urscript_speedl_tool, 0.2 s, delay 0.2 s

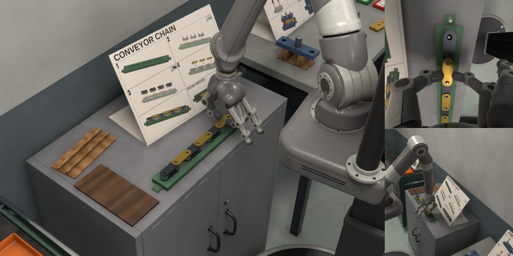R 102 1163 1319, 1 100 0, 78 0 -63, 16, tips 0 -23 159, 30 112 167, 0 16 161, -30 112 167. Base. Camera 1210, 0 67 74, 100 0 0

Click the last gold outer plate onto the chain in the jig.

speedl(in_tool([0.000, 0.000, 0.000, 0.00, 0.00, 0.00]), a=5)
rq_move(253)
set_thumb([0.000, -0.012, 0.005])
set_index([0.000, 0.000, 0.000])
set_middle([0.000, 0.011, 0.007])
set_ring([0.000, 0.000, 0.000])
set_base([0.000, 0.000, 0.00])
